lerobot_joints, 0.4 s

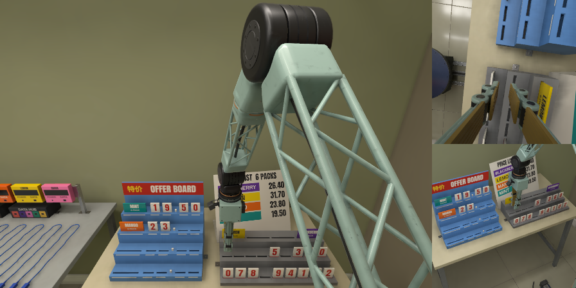R joints -13 38 113 1 29 -79, 717 160 172, 0 1 -100, 100 0 0, 24. Torso joints 167. Base. Camera 73 210 858, 94 0 -34, 0 -100 0
{"j1.pos": -12.8, "j2.pos": 38.0, "j3.pos": 113.0, "j4.pos": 1.3, "j5.pos": 28.6, "j6.pos": -78.6, "grip.pos": 14, "t1.pos": 166.9, "forward.pos": 0.0, "left.pos": 0.0, "turn_left.pos": 0.0}

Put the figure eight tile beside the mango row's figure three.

{"j1.pos": -6.6, "j2.pos": 39.8, "j3.pos": 118.9, "j4.pos": -0.3, "j5.pos": 21.4, "j6.pos": -83.3, "grip.pos": 14, "t1.pos": 166.8, "forward.pos": -0.1, "left.pos": 0.0, "turn_left.pos": 0.0}
